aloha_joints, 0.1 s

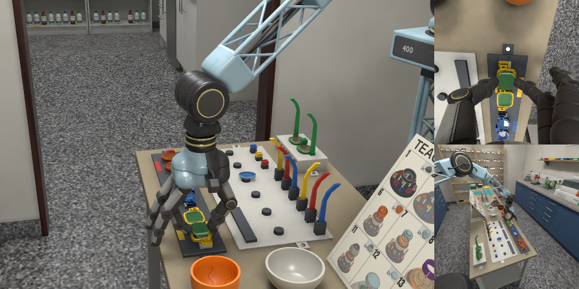R joints -15 69 -17 65 21 50 11, 903 99 35, 0 0 -100, 96 -28 0, 29, tips 0 -28 175, 30 95 176, 0 24 178, -30 97 176. Torso joints 664. Base. Camera 1350 908 630, -47 -78 -41, -86 50 3
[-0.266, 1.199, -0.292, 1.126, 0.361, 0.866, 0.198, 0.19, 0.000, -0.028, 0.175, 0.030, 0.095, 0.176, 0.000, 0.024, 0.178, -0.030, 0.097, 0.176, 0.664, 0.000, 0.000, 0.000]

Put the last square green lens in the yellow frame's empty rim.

[-0.265, 1.204, -0.291, 1.123, 0.362, 0.864, 0.198, 0.18, 0.000, -0.029, 0.175, 0.030, 0.095, 0.176, 0.000, 0.025, 0.178, -0.030, 0.097, 0.176, 0.664, 0.000, 0.000, 0.000]
